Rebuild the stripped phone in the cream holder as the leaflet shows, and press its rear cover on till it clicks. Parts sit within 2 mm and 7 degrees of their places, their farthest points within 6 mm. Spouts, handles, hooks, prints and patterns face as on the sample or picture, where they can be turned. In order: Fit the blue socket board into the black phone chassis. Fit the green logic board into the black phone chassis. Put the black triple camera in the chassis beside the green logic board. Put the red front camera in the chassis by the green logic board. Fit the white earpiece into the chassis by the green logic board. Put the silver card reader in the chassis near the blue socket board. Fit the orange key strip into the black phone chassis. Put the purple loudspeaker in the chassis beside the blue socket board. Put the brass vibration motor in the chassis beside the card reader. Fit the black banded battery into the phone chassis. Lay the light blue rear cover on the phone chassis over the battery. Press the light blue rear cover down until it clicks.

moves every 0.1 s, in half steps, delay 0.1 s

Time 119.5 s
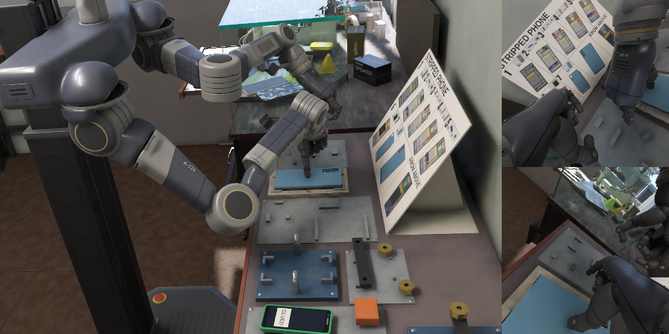C531 R516681551500600500509500600058t515496624i515595626m506544574r490540566l478539559e472653466 L528663575500600500414500551027t516483606i516424608m506457574r490460566l479461560e470607526

R498532494t500503501
R498534494t500504501
R497536492t500505502
Rt500506502
Rt500507502
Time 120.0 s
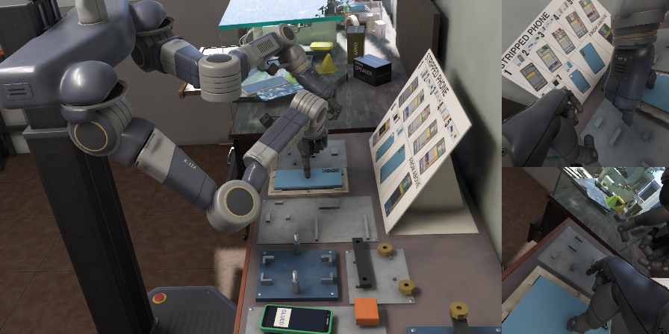C531 R516682551500600497509503600060t515494624i515595626m506544574r490540566l478539559e473652467 L528664575500600500414500551027t516483606i516424608m506457574r490460566l479461560e470607526

Rt500508501
hold
Rt500509501
hold
R499532491t500509501
R499518491510504501500t500510501
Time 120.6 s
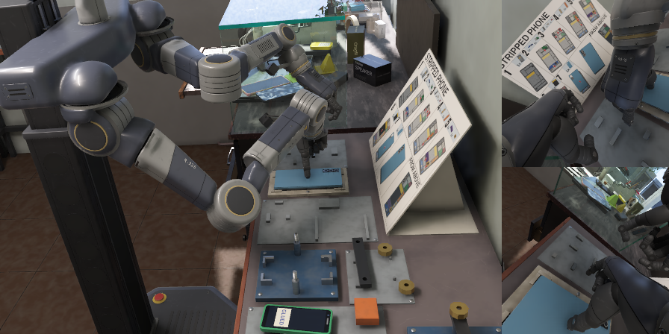C531 R516682551500600496509504599059t515496624i515595626m506544574r490540566l478539559e474652467 L528664575500600500414500551027t516483606i516424608m506457574r490460566l479461560e470608526

R498498489510510501500t500510501
R491466487512522500500t501509501
R482436483509536499500
R465434468505540497500t500496500e480506465
R454452456503540498500t500493500
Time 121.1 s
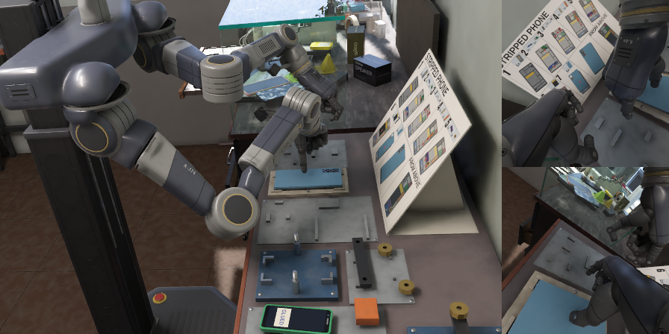C531 R515675548499600499526501596049t515505625i515595626m506544574r490540566l478539559e471654464 L529664575500600500414500551027t516483606i516424608m506457574r490460566l479461560e470607526

R456468455501534502500t500494499
R463476462498526501500
R472482473498516501500
R481488482500508500500t500499500
R489494490
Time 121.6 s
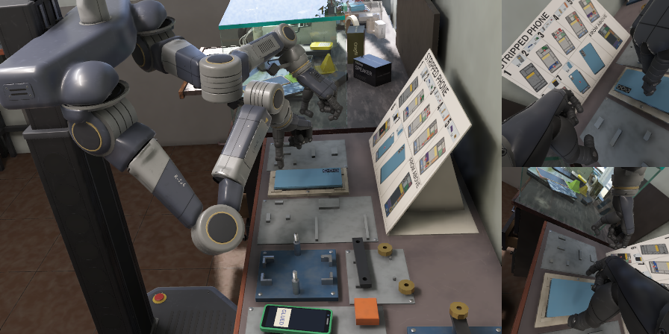C531 R505666538500600501552499585056t515499624i515595626m506544574r490540566l478539559e464657457 L528664575500600500414500551027t516483606i516424608m506457574r490460566l479461560e470607526

R496498498498500501500
hold
R498500501
hold
hold
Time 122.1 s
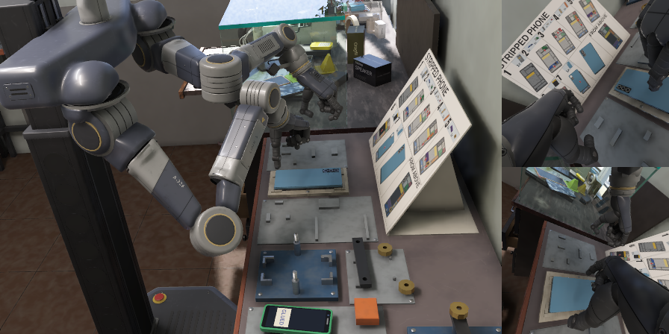C531 R504665536500600500554500584056t515498624i515595626m506544574r490540566l478539559e464658456 L528664575500600500414500551027t516483606i516424608m506457574r490460566l479461560e470607526

hold
hold
hold
hold
hold
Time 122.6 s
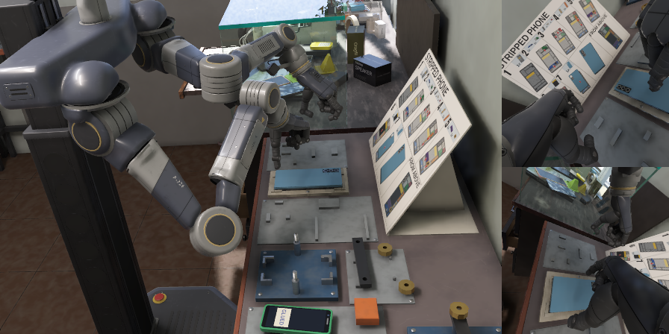C531 R503665536500600500554500584056t515498624i515595626m506544574r490540566l478539559e464658456 L528664575500600500414500551027t516483606i516424608m506457574r490460566l479461560e470607526

hold
hold
hold
hold
hold
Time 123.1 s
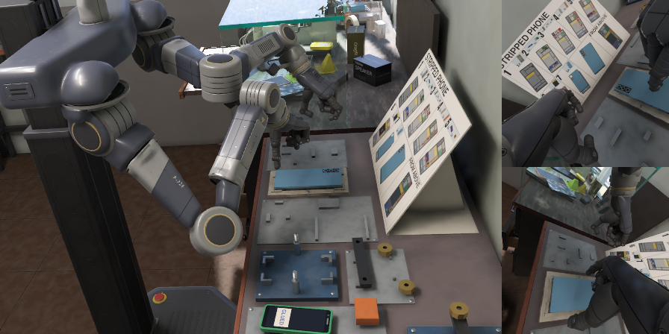C531 R503665536500600500554500584056t515498624i515595626m506544574r490540566l478539559e464658456 L528664575500600500414500551027t516483606i516424608m506457574r490460566l479461560e470607526

done
